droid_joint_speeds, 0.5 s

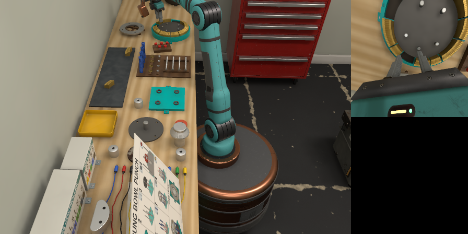R joints 43 15 83 -8 82 -85, 591 -534 83, -9 -10 -99, -69 73 0, 41. Camera -95 1352 1061, 22 -71 -67, -95 -30 1

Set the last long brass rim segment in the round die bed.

[-0.30, -0.20, 0.26, 0.20, -0.06, -0.67, 0.62]
